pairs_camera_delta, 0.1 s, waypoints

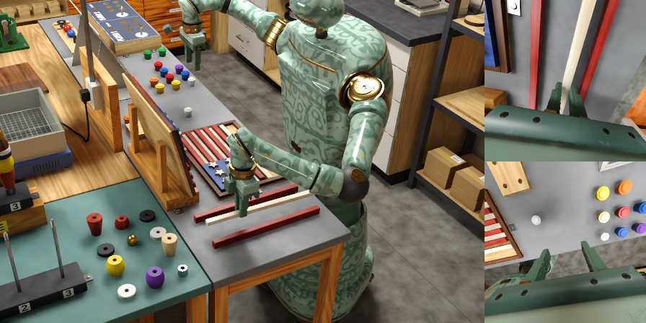R -171 -341 2123, -3 82 57, -46 -52 72, 60. L -3 130 1641, -3 82 57, 44 52 -73, 15. Base. Camera 1101, 3 -82 -57

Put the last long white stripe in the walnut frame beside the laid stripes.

R: position x=+0 y=+1 z=+0 rotation rx=+0.0 ry=-0.4 rz=-0.3 | L: position x=+1 y=-48 z=+59 rotation rx=-0.4 ry=+13.6 rz=+8.4 grip=-15 | base forward=+0 left=+0 turn_left=+0.0
